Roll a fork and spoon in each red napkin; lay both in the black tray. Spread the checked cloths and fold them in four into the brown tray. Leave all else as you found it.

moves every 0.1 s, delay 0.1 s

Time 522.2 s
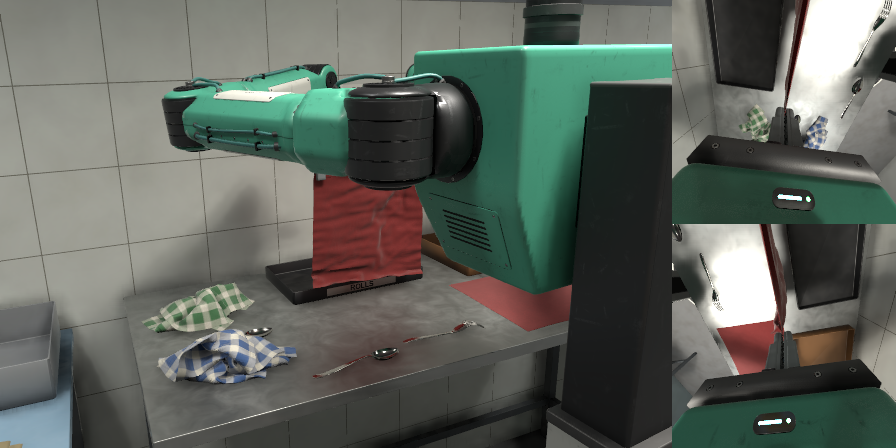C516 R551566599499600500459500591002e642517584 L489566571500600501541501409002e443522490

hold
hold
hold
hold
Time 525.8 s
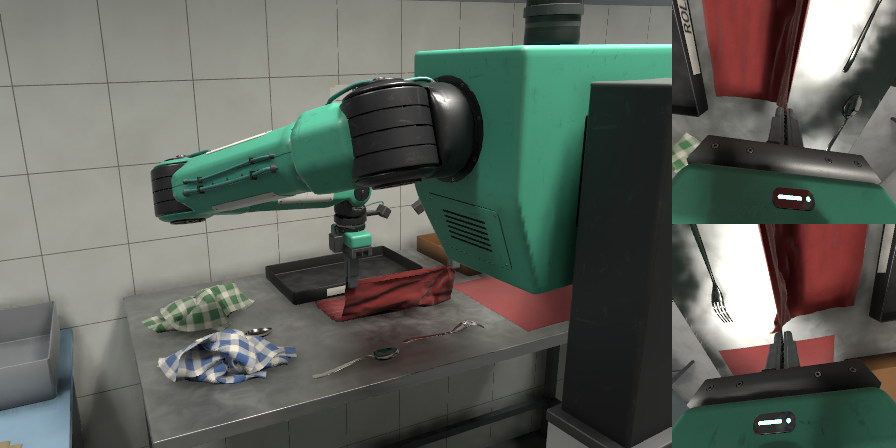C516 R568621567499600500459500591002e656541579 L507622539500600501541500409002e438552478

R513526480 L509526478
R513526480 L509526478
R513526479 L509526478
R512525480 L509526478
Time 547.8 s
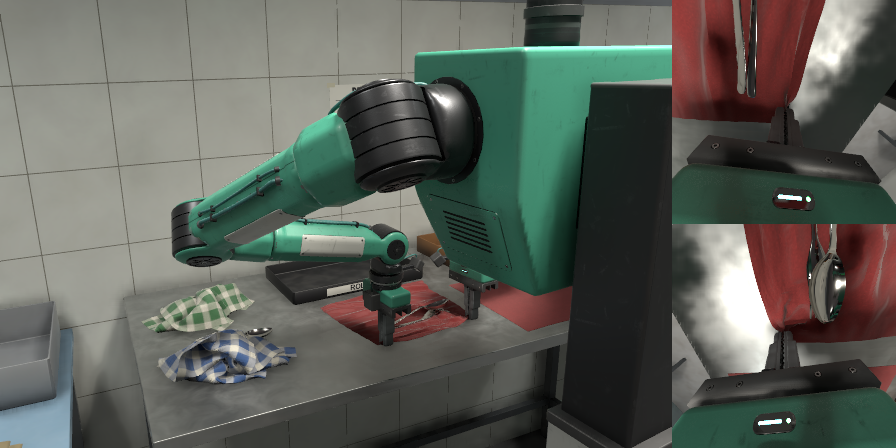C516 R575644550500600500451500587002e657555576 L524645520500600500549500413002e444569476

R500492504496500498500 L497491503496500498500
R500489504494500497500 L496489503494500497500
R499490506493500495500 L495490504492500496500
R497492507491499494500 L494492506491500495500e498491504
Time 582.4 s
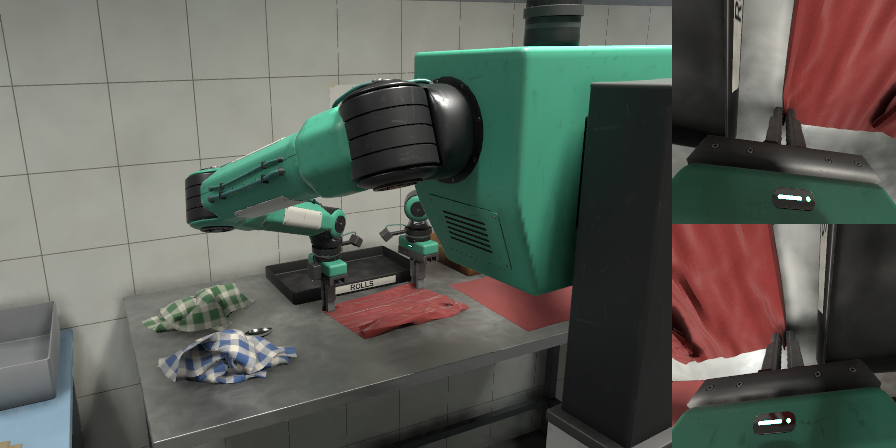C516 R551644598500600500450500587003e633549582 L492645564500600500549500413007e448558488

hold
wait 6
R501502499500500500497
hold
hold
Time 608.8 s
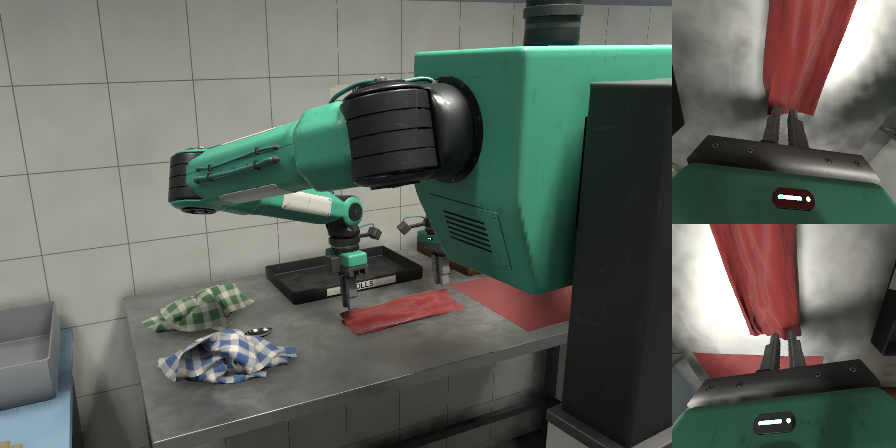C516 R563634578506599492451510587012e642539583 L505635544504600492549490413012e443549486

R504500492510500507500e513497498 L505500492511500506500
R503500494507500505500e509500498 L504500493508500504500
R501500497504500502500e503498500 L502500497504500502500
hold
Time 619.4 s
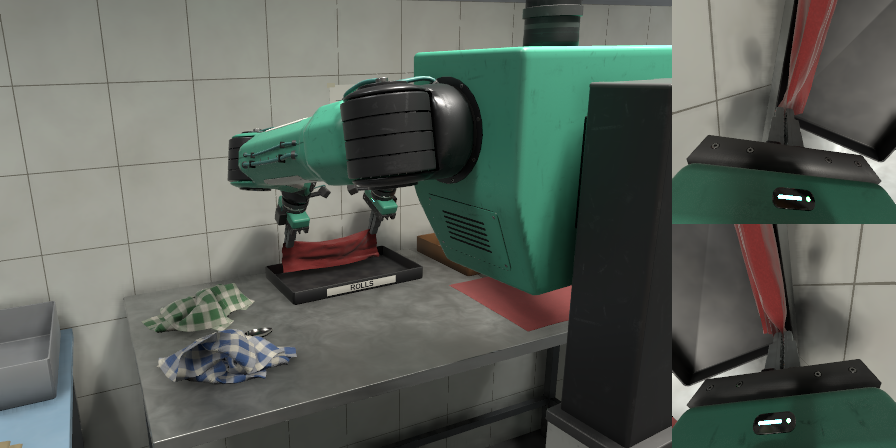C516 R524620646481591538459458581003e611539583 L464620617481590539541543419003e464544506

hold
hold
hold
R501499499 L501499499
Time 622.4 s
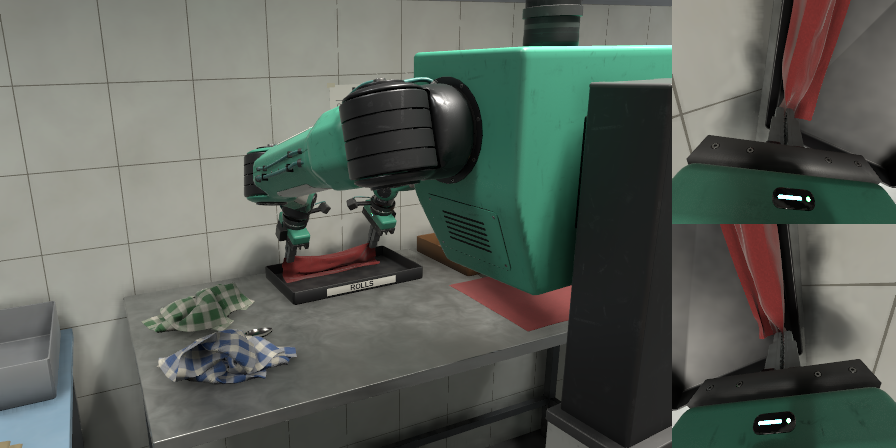C516 R524630648481591538459458581003e607546581 L464631618481590539541543419003e470552508

hold
hold
R502501497 L501501497
R503502495501500500500 L502503494
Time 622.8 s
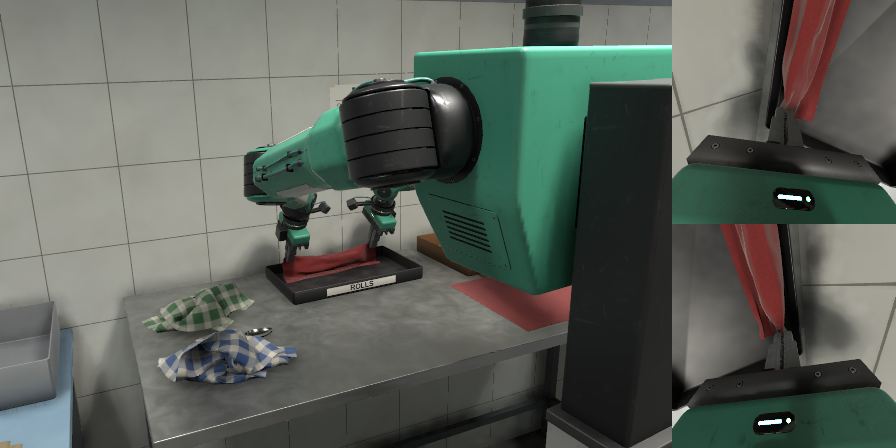C516 R524631647481591538459458581003e607546581 L464631618481590539541543419003e470552508

R504504492502500501500e505497502 L504505491502500501500
R505506490502500501500 L505506490
R505506490503500501500 L505506490503501501500
R505506491503500502500 L505507490503501501500e490498494
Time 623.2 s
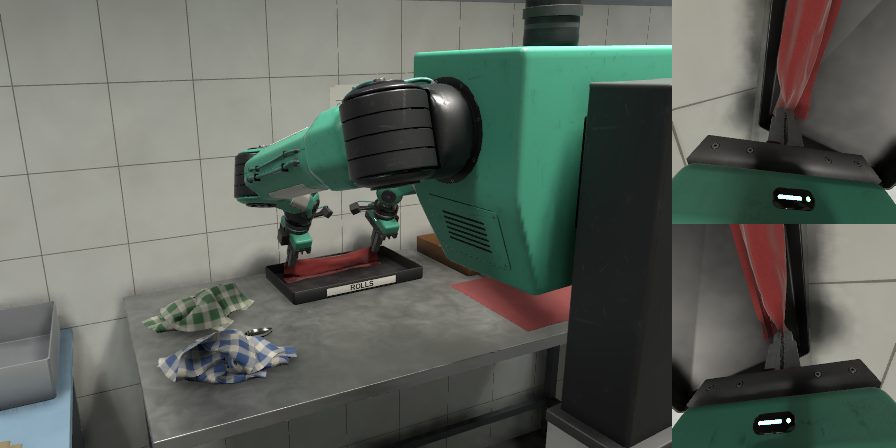C516 R525633644480589540460455580003e610545582 L465633615480589541540545420003e466552506

R505507490503500502500 L506507489503500501500e490498493
R505507490503500502500 L505506490503500502500
R505508490504500502500 L505507490504500502500
R505508491504500502500 L504508490504500502500
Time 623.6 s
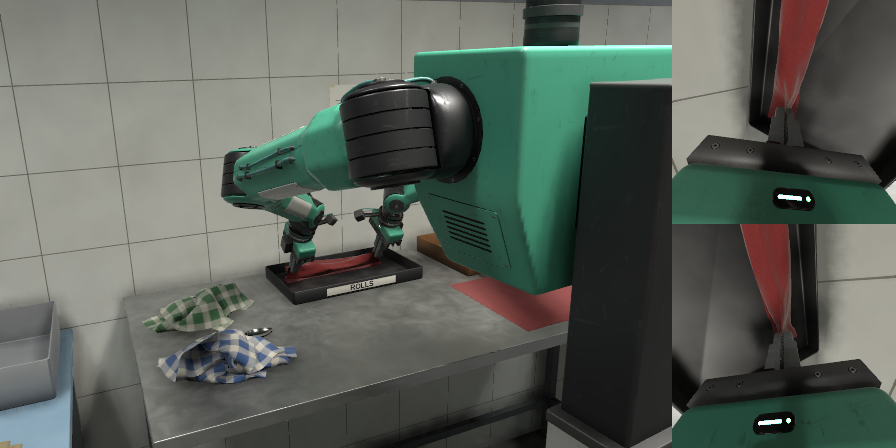C516 R527635641478587544461451578003e615545583 L467636611478587544539550422003e462551503

R505508491504500502500 L505508491504500502500
R505508492504500502500 L504508492504500502500
R503507493504500502500 L504507493504500502500
R502504495503500502500 L503505495503500501500
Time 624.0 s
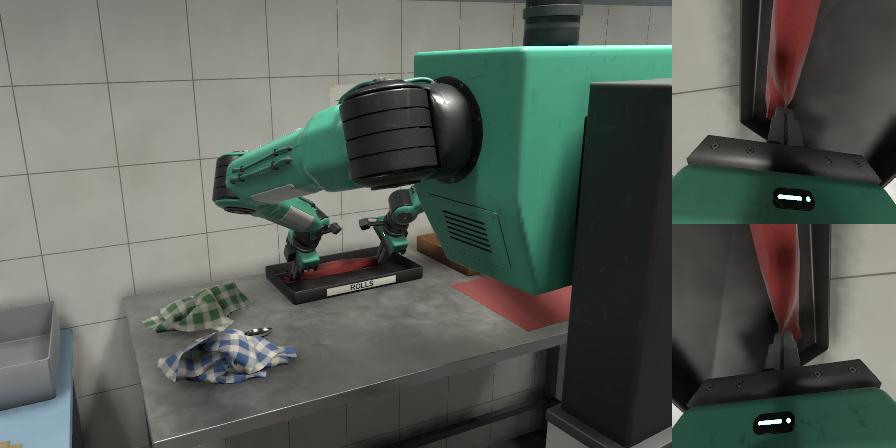C516 R529639637475583550463445574003e618547583 L469639607475583550537556426003e458553500

R501502497 L502503497
hold
hold
hold
R500500499500500500510 L500500499500500500510
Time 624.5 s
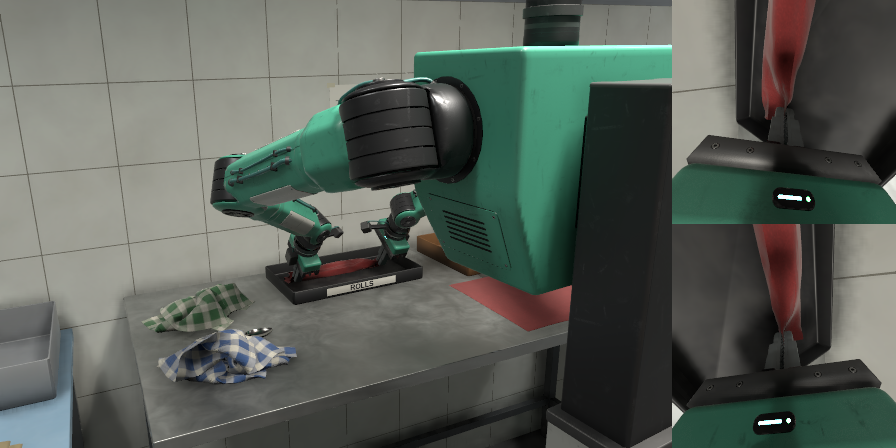C516 R529640636474582551463443573003e620548582 L470640607475582552537558427003e458554499

R500500499500500500509
hold
hold
hold
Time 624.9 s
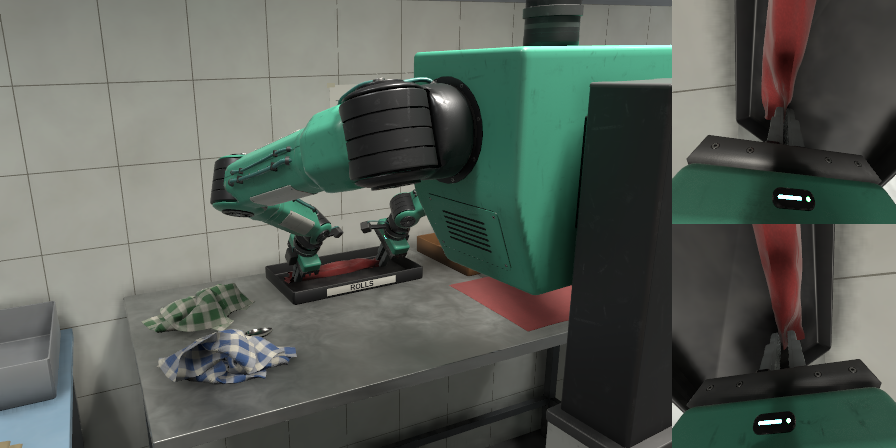C516 R529640636474582551463443573012e620548582 L470640607475582552537557427012e458554499

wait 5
R502498497 L501497497
R503495495 L503494495
R505491493 L504491492
R505488492 L504489491e492490497
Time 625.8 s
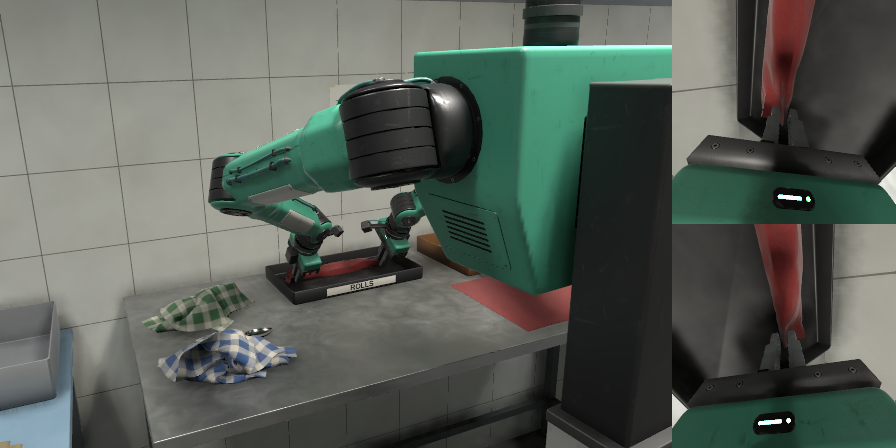C516 R530639636474582551463443573012e621548583 L470639606475582552537558427013e457553498

R505486493e506488503 L503486492e493488499
R504485494 L503485493
R504485494 L502486493
R504486495 L502486494
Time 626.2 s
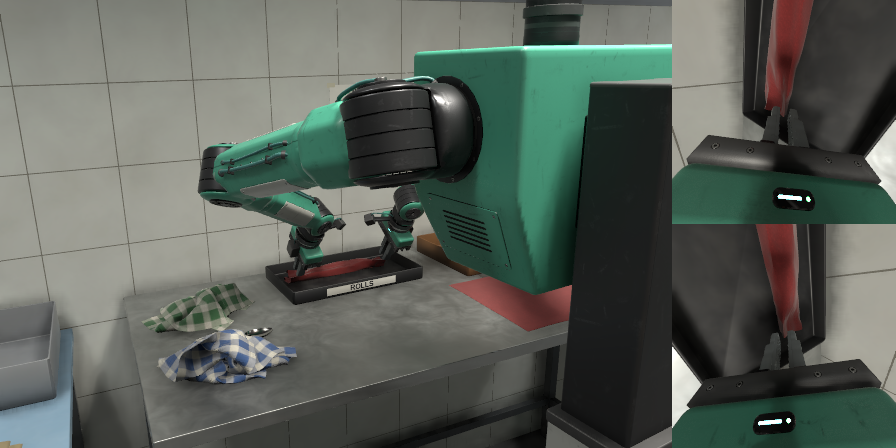C516 R532633633474582551463443573012e625543584 L472633603475582552537558427013e453548496

R503489496 L502488496
R502492497 L502492496
R501495498 L501496497
hold
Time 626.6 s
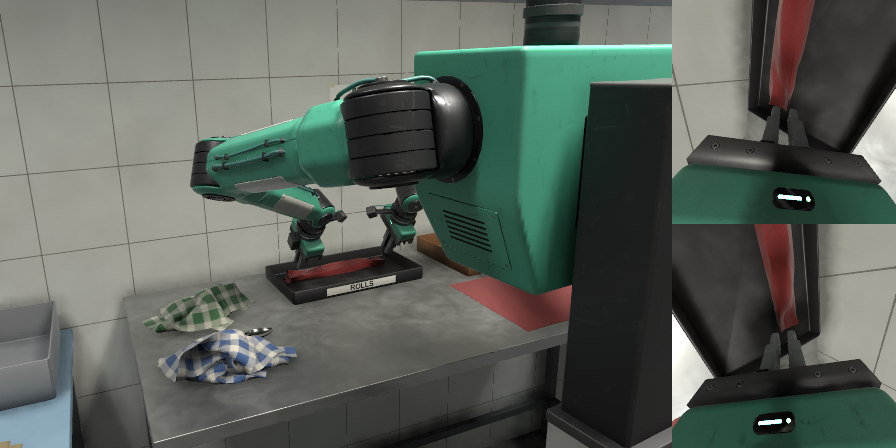C516 R533628631474582551463443573012e627540584 L472628601475582552537558427013e450545495

hold
hold
hold
R504496496499500499508 L498496491498499499507
R509491493497499497500 L495492480496499498500
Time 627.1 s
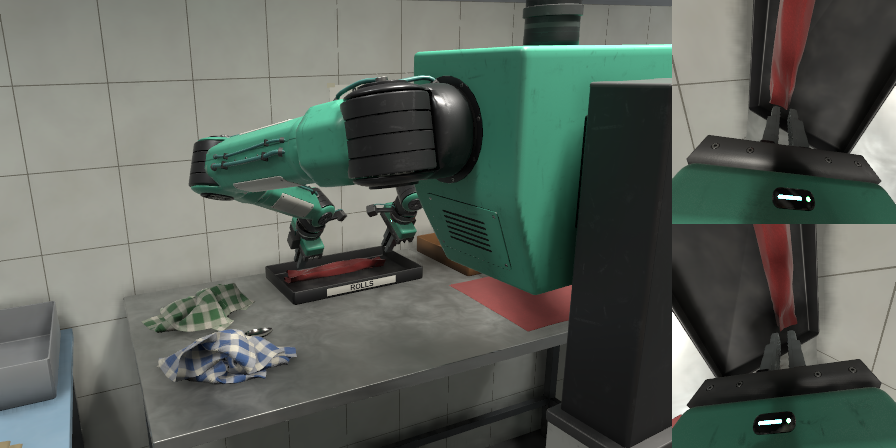C516 R533627631474582551463443574015e628540584 L472628600475582551537557427013e450545495

R515484489495498496500 L490486469493498496500
R519480486493498496500 L488484461491498495500
R520478486492498496500 L487483458489498495500e477481476
R520480486491498495500 L487486457489498495500e479482476
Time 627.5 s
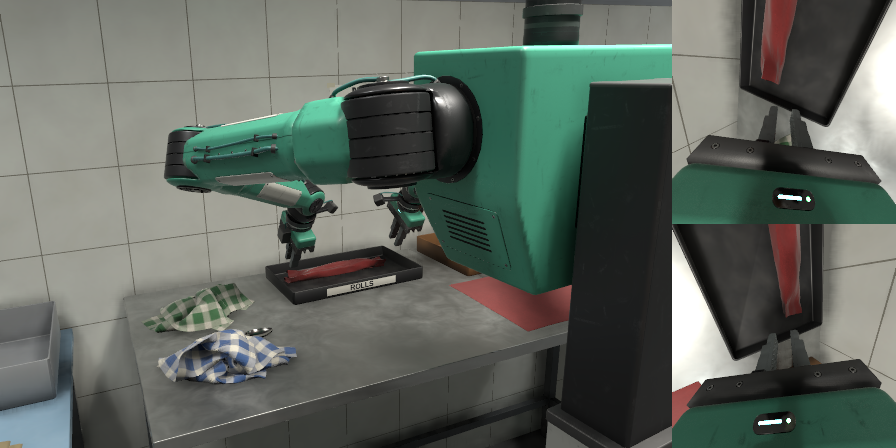C516 R540620626477587543459451577020e633535585 L468621587478588541542547422020e442540488

R520482486491497495500 L484491457490499495500e479486473
R520484486492497495500 L483497456491500495500e480490471
R520486487493495495500 L482500456492501495500
R520488487493493494500 L482502456492502496500
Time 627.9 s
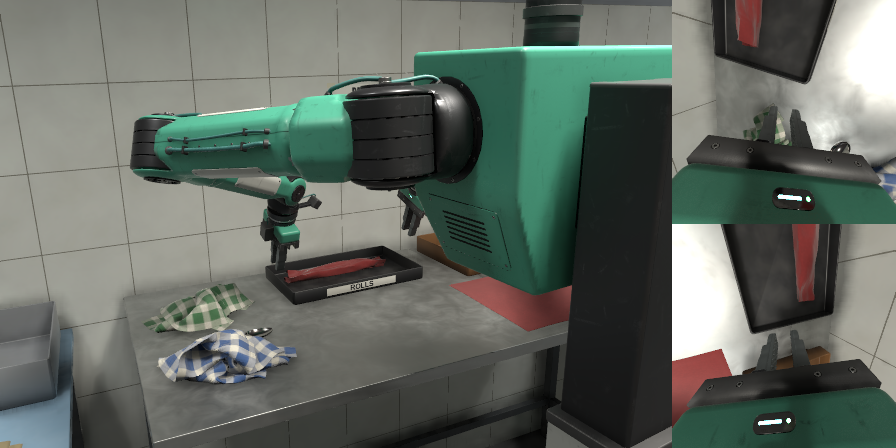C516 R547613621482593532453463580020e641528584 L462618571484594530545534418020e432534476

R521491487493492494500e512490499 L482503456492503496500
R521493488493492494500e512490498 L481503456492502496500e491497482
R521493488493492494500e511492498 L481504456492502496500e487497467
R521493488493492494500 L482504457493502496500e489499468
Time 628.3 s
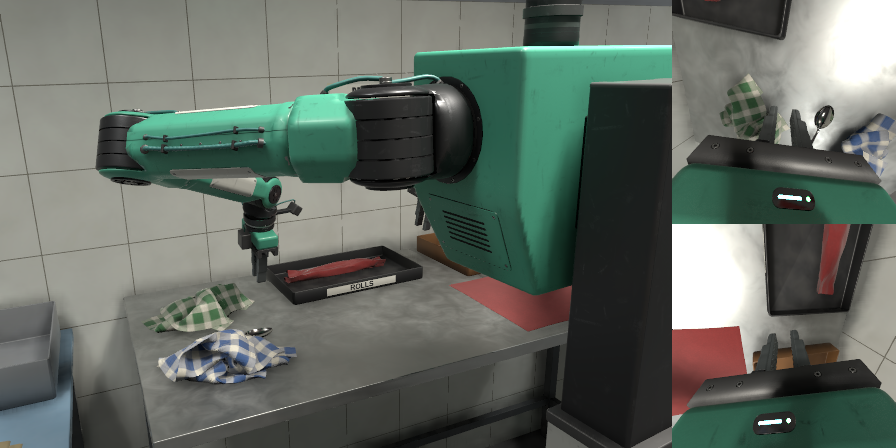C516 R557608615487597519440477577020e647523583 L452619550491598517544519412020e425531462

R521492488493492494500 L482508458493502496500
R521492488493492494500 L483514461493501496500
R521492489493492494500 L484521463493500497500
R520493489493492495500 L485526467494500497500
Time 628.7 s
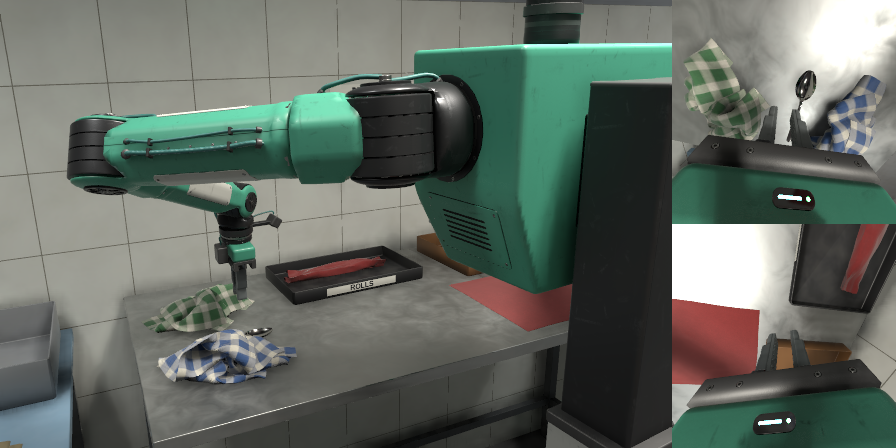C516 R566604610494600508430490571020e653521582 L444623533497600507543508410020e421531448

R517494491494494496500 L488523474495500498500
R512495493496496496500 L492517481497500499500
R507498496498498498500 L496509491
R503500498 L499504497499500500500
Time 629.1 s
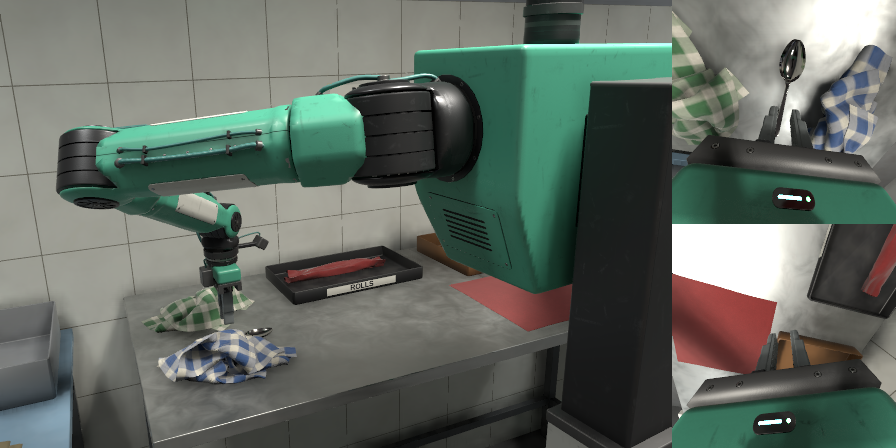C516 R572602607500600500424500565020e656519581 L439632523500600501543501410020e420535442

hold
L501500499500500500500
L500500499
hold
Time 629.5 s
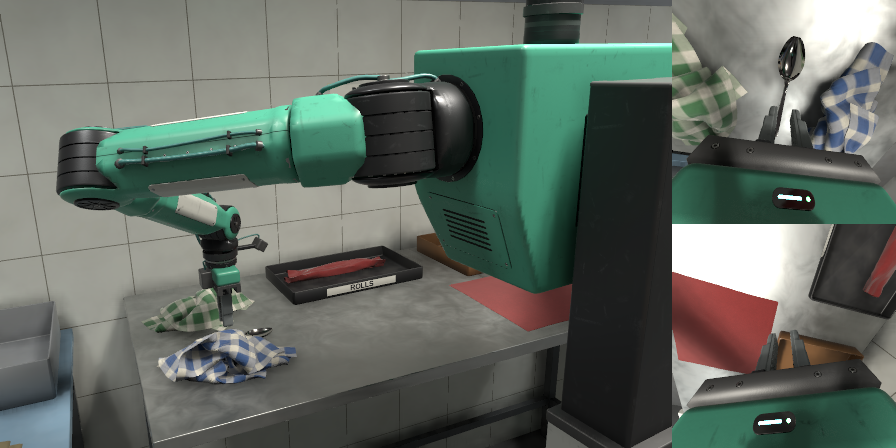C516 R572602607500600500424500565020e657519581 L439632523500600500543500410020e420535442

L500501500
hold
hold
hold
L500504499500500500497
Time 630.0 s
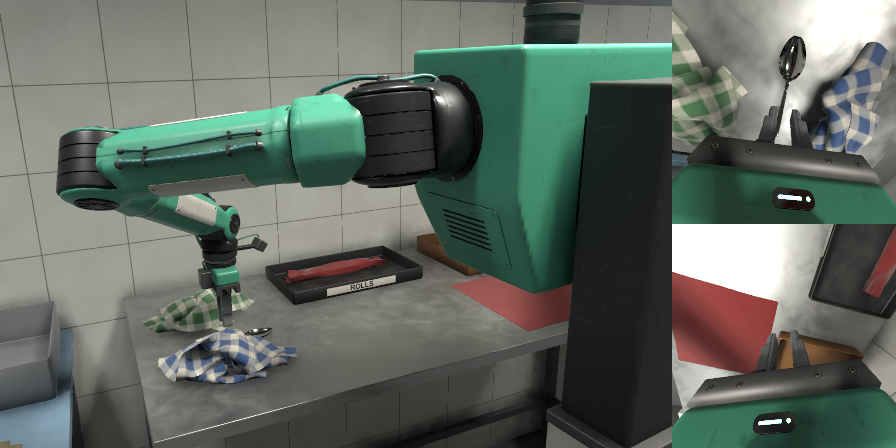C516 R572602607500600500424500565020e657519581 L439632523500600500543500410020e420535442

L500509500
L500514500
L500517500e502506508
L499518500e502505508
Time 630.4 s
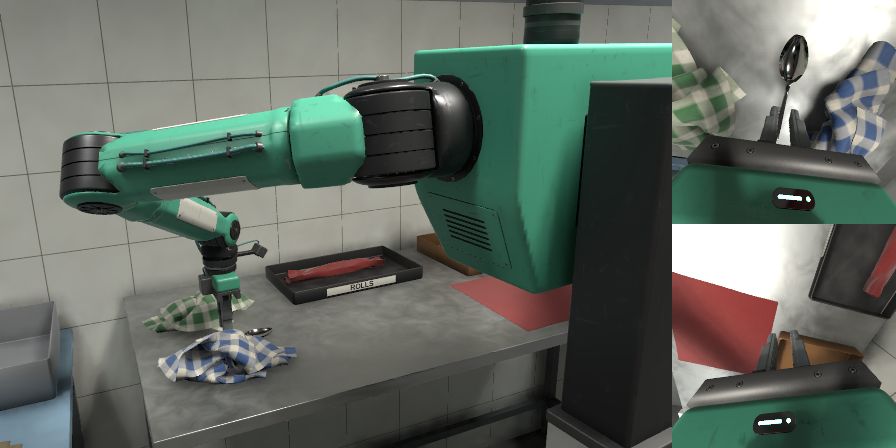C516 R572602607500600500424500565020e657519581 L439637523500600500543500410017e420537443

L499518500
L500515499
L500510500
L500505500
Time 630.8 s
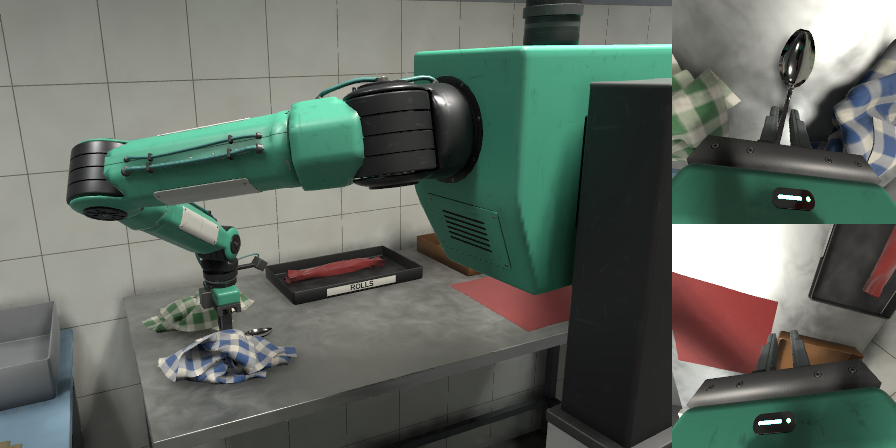C516 R572602607500600500424500565020e657520581 L438644523500600500543500410017e421540445

hold
hold
hold
L500501499500500500496
hold
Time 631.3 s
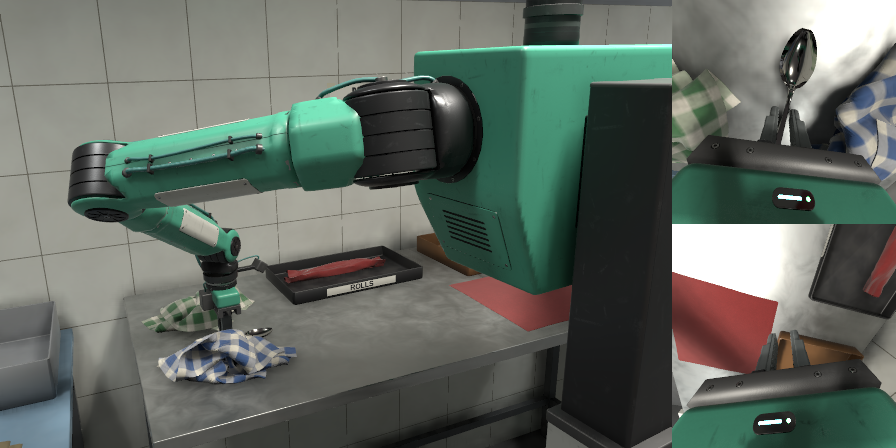C516 R572602607500600500424500565020e657520581 L438644523500600500543500410017e421540446

L501500499500500500497
hold
L500500499500500500497
hold
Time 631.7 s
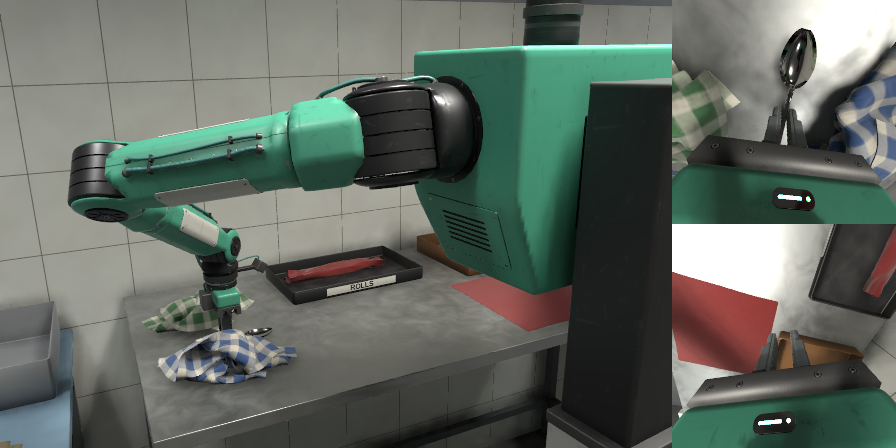C516 R572602607500600500424500565020e657520581 L438644523500600500543500410007e421540446

hold
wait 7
L501494499
L502486500
L503477501
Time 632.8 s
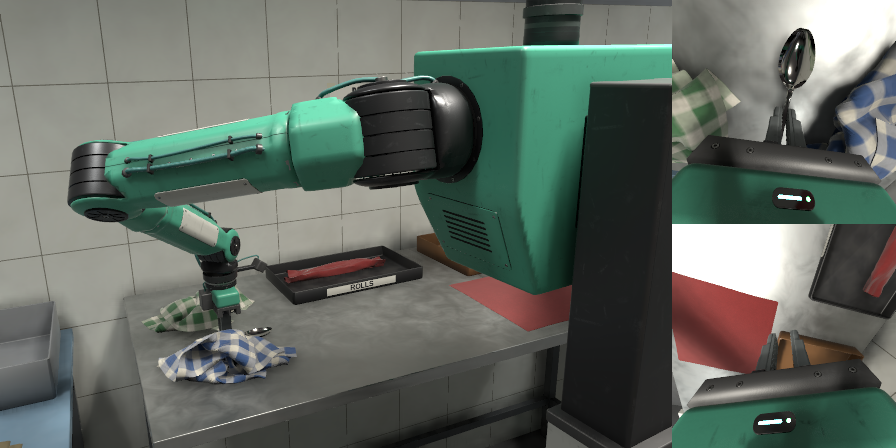C516 R572602607500600500424500565020e657520581 L438644523500600500543500410007e421540445

L506472502
L510471503
L514472504e499487502
L517473504e499485503
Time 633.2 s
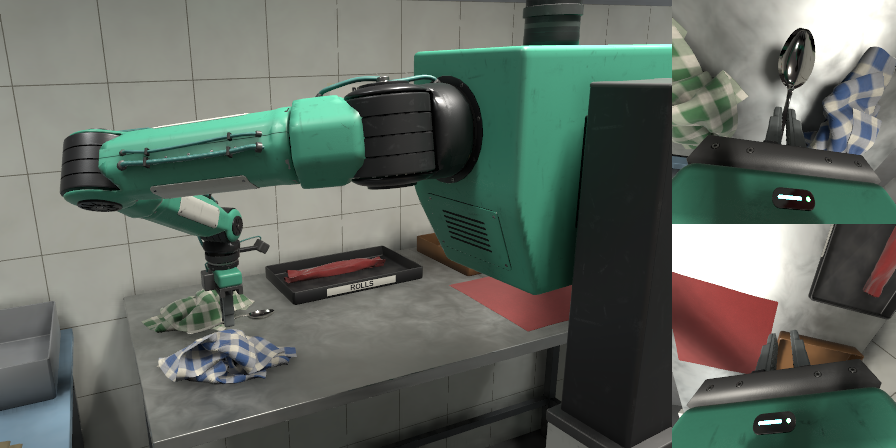C516 R572602607500600500424500565020e657520581 L441632524500600500543500410007e420535443

L518474505
L518474505
L518474505
L515479504
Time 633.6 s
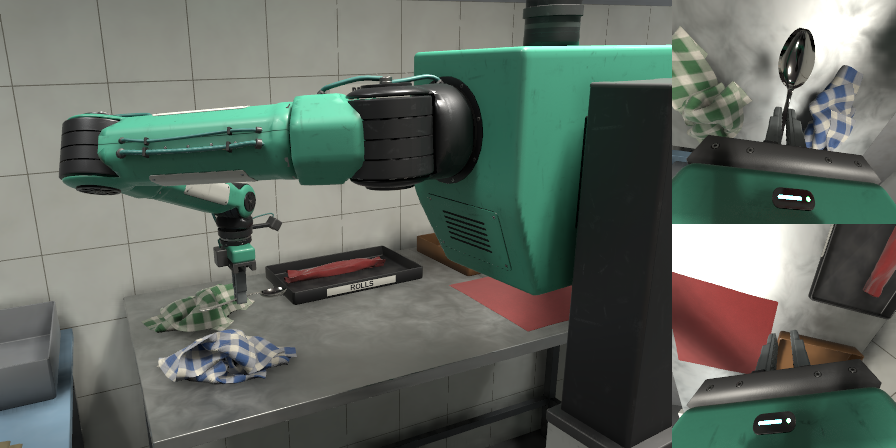C516 R572602607500600500424500565020e657520581 L448620527500600500543500410007e420530445

L511486503
L506493501
L502498500
hold
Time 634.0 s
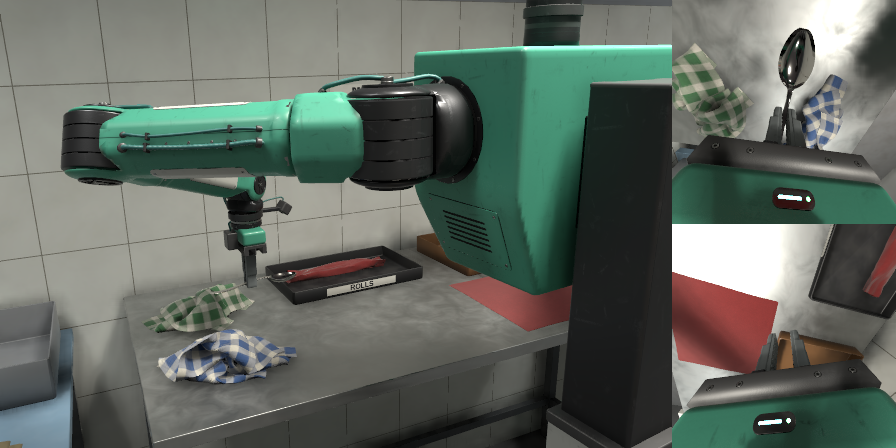C516 R572602607500600500424500565020e657520581 L453614528500600500543500410007e420528446

hold
hold
hold
L501501499
hold
L501501499
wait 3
B499498500
B498491500
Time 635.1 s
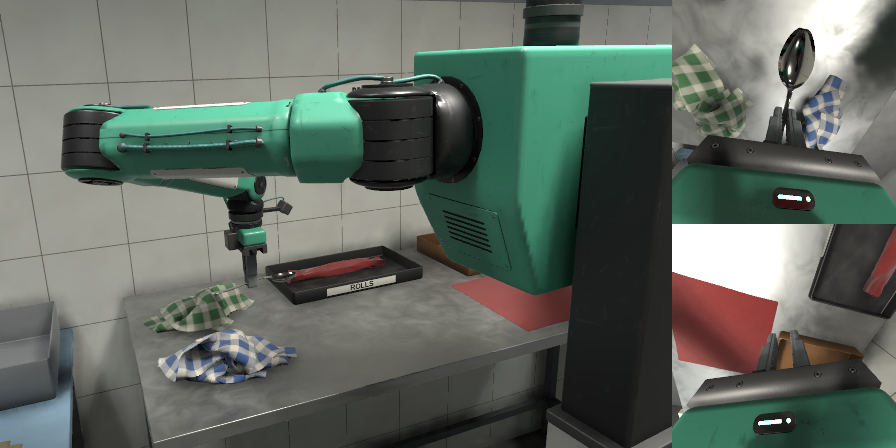C516 R572602607500600500424500565020e657520581 L453614528500600500543500410007e420528446

B496482500
B493472500
B490463500
B488455500
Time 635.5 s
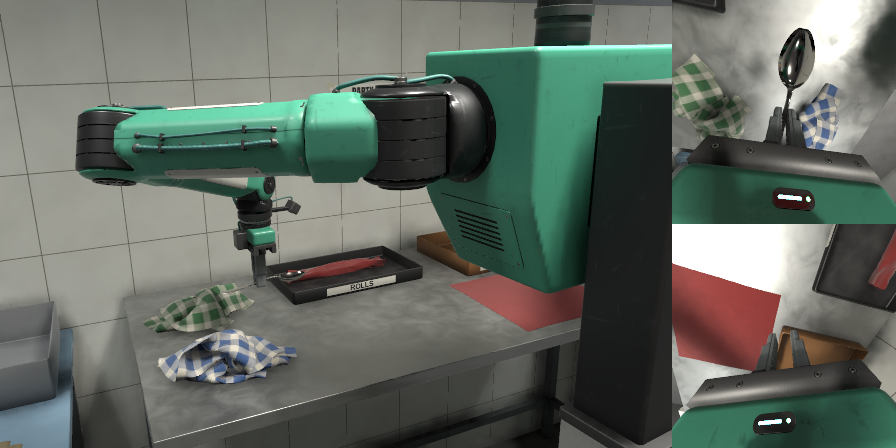C516 R578602609500600500424500565020e664520583 L459614530501600500543500410007e427528448

B487449499
B486444499
B484438499
B483435500
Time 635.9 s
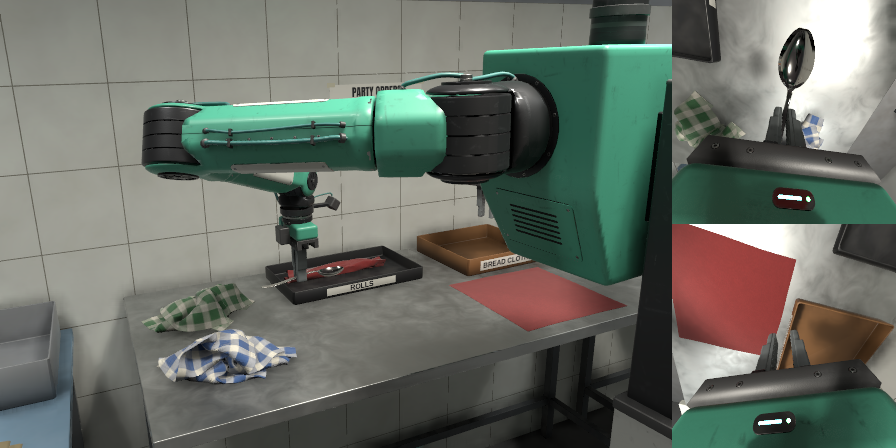C516 R598601614500600500424500565020e686520588 L478614535500600500543500410007e448528454

B483434500
B483433499
B483435499
B484438500
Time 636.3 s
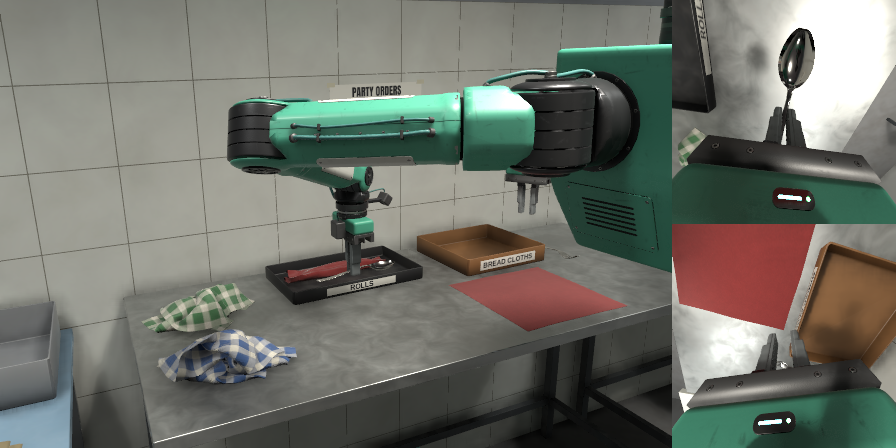C516 R630602622500600500424500565020e715520596 L511614544500600500543500410007e477528462

B485441500
B487448499
B488454499
B490460500
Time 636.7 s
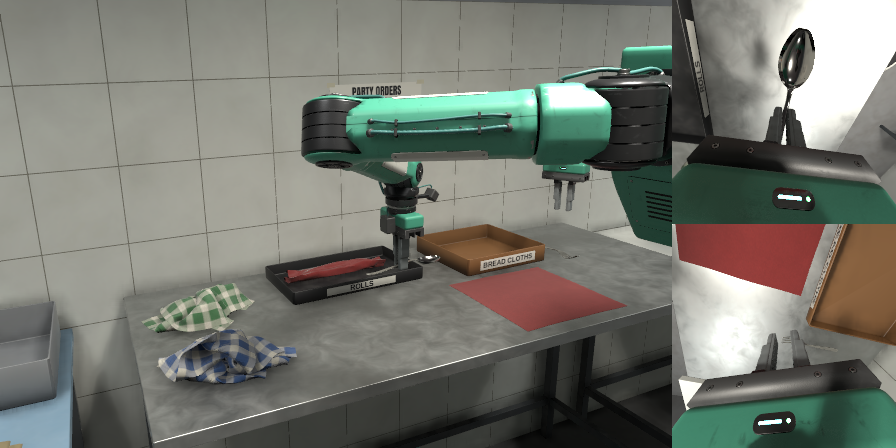C516 R656602629499600500424500565020e740520602 L536613551500600500543500410007e503528469

B492469500
B494479499
B497488500
hold
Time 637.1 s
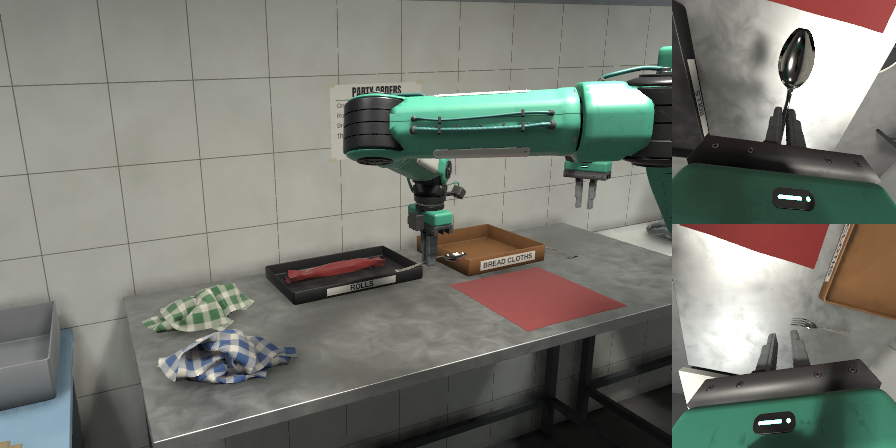C516 R670602633499600500424500565020e754520606 L551613555500600500543500410007e517528473

hold
hold
hold
hold
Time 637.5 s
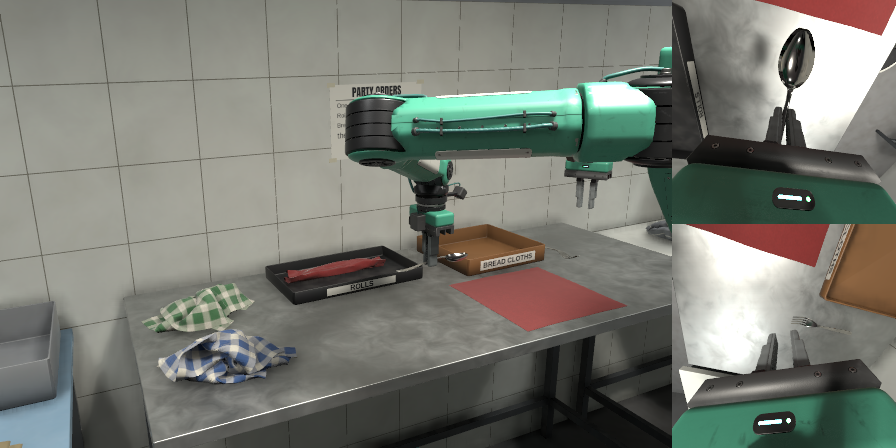C516 R670602633500600500424500565020e755520606 L551614555500600500543500410007e518528473

L501500499
hold
hold
R500503503500496500500 L504502498
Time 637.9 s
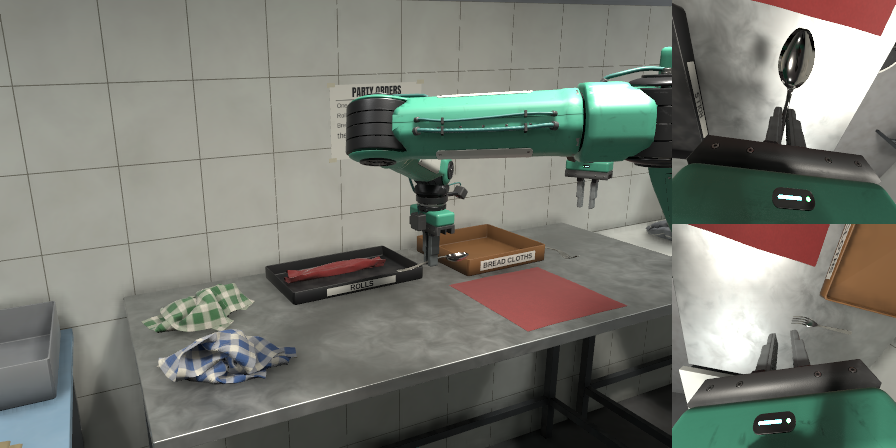C516 R671602633500600500424500565020e755520606 L551614555500600500543500410007e518528473

R499505507500492500500 L508503497
R497508512500488500500 L512505495500499500500
R495510516500485500500 L514507494
R495511518500484500500 L515508494
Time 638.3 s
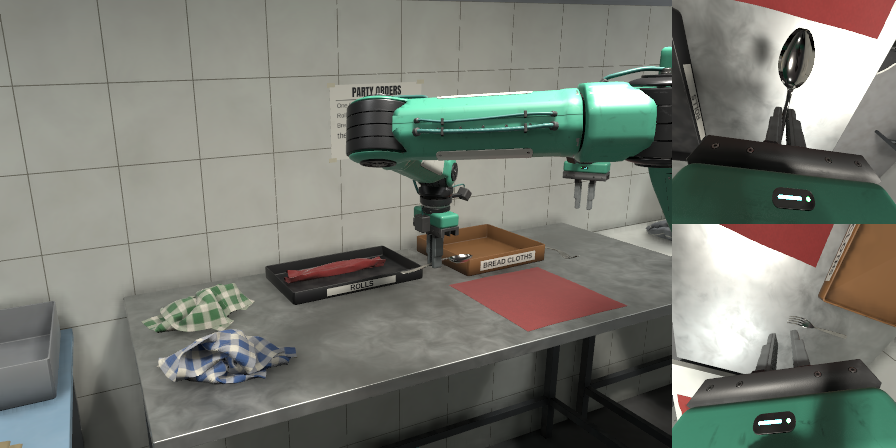C516 R670603636500600500418500557020e753521607 L554615554500600500543500410007e518529474

R496511518500483501500 L515507493500499500500
R496510518501483501500 L515507493
R496511518501483500500e487503503 L516507493
R495511518500483500500 L516508494500499500500
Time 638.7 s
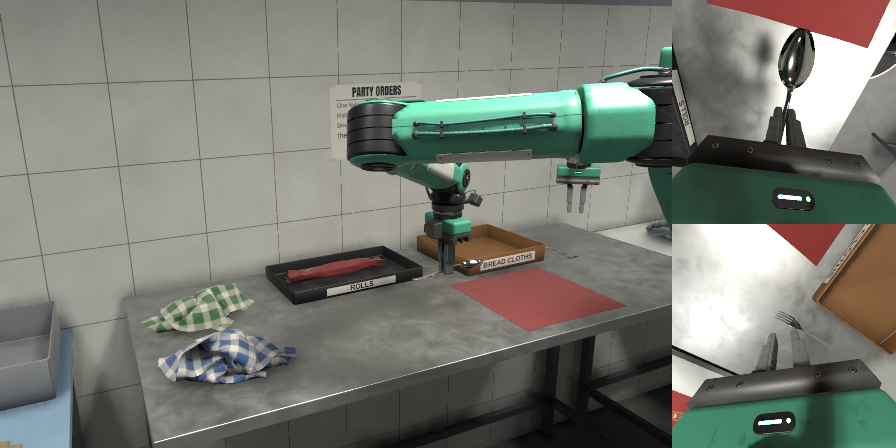C516 R668608644500600499406500534020e748524608 L560618551500600500544500410007e518530475

R495511518500483500500 L516508494
R496511518500483501500 L516507493
R496511518501484501500 L515507493500499499500
R496512518501484500500 L515507493
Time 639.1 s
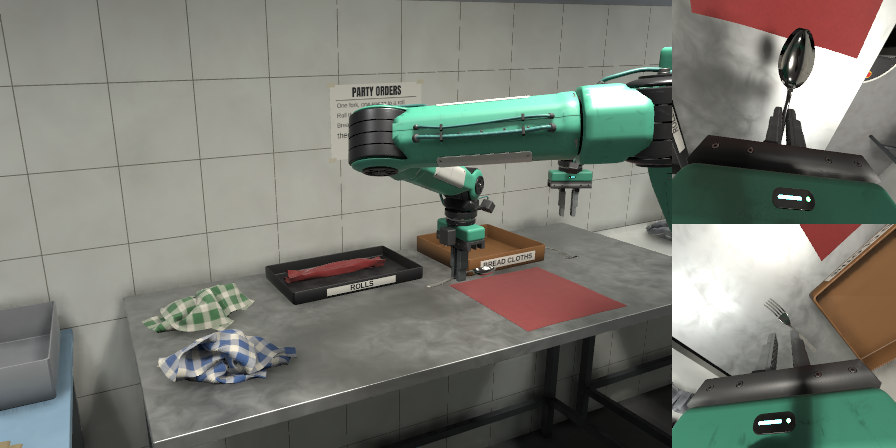C516 R666613653500600499400500509020e742527610 L567621549500600500545500411007e519532476

R495514516501483500500 L515507493500499500500
R495520516500483500500 L515508494e503502509
R495526515500484501500 L516508494500499500500
R494530514501485501500 L516507494
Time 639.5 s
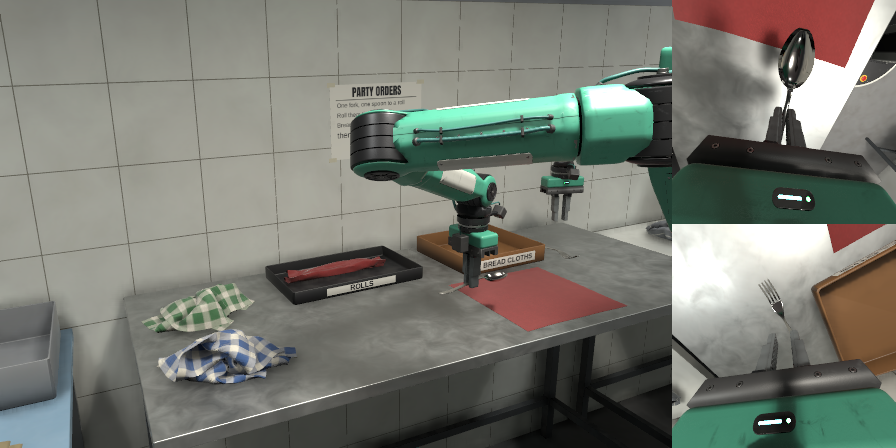C516 R664619661500600499401500484020e735532611 L573624546500600500546500411007e520534479

R495531513501486500500e476519499 L515507493
R496526510500488500500e478515498 L512506494500499500500
R497519508500491500500 L509504496
R498510504 L505502498
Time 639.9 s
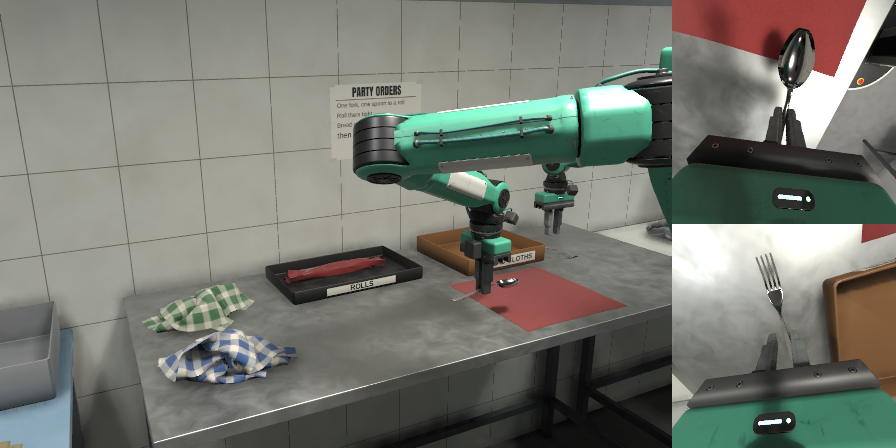C516 R662631666500600499406500466020e726540610 L579627544500600500547500412007e521536481

R500503500501499501500
hold
hold
R500503500
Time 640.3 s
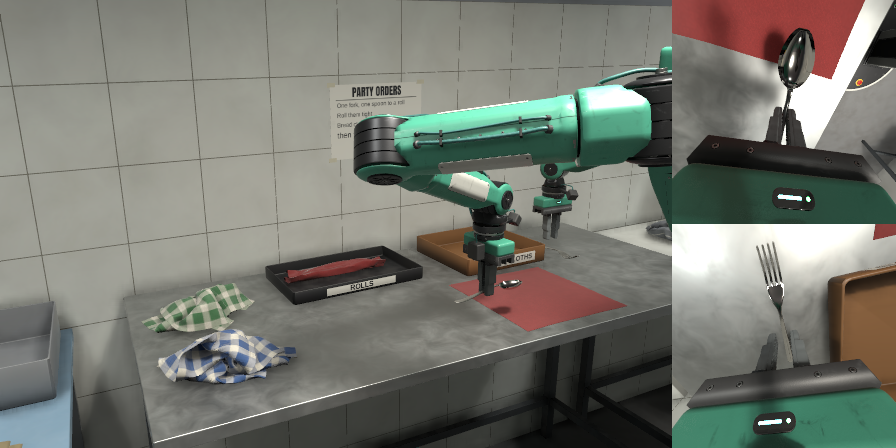C516 R661634668500600500408500460020e724542610 L580627544500600500548500412007e521537482

R500507500
R501511499
R501513499
R500514499
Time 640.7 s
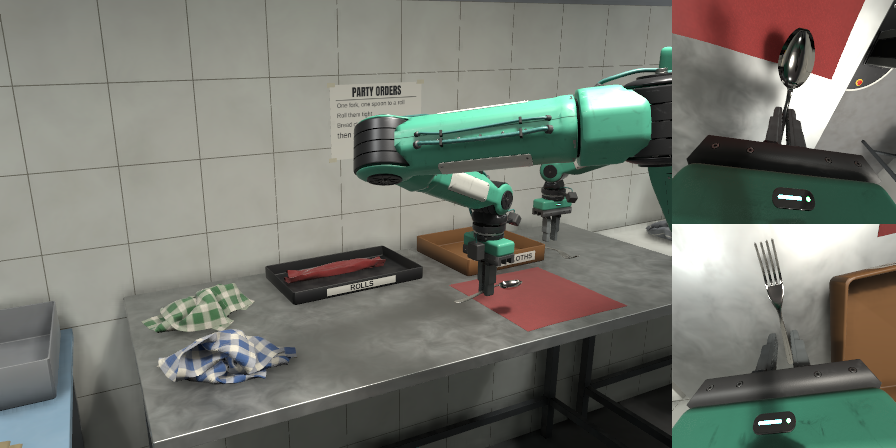C516 R661637668500600500408500460020e723544609 L580627544500600500548500412007e521537481

R500514499
R501512499
R501508500
hold
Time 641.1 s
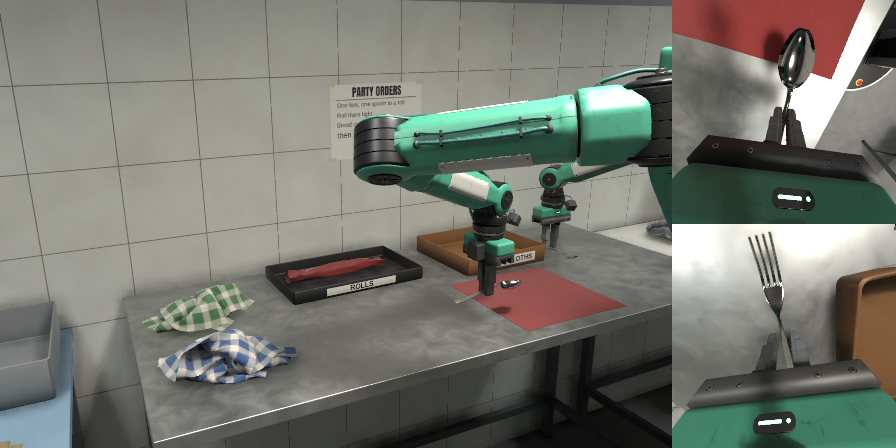C516 R662643668500600500408500460020e721548609 L580627544500600500548500412007e521537481

hold
hold
R501500499500500500496
hold
